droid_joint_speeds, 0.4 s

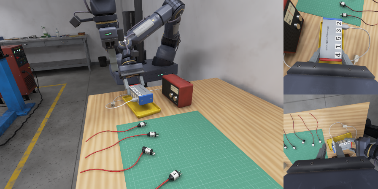R joints -4 36 -18 58 -6 85 -90, 562 -316 209, -3 6 -100, -99 16 4, 30. L joints -38 69 28 79 -81 64 -77, 462 -213 53, 54 2 -84, 4 -100 0, 60. Torso joints 508. Camera 1071 -410 344, -85 31 -44, 36 93 -4

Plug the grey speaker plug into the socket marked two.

[0.00, 0.00, 0.00, 0.00, 0.00, 0.00, 0.00, 0.73, -0.01, 0.12, -0.07, -0.01, -0.06, -0.08, 0.10, 0.54, 0.000]
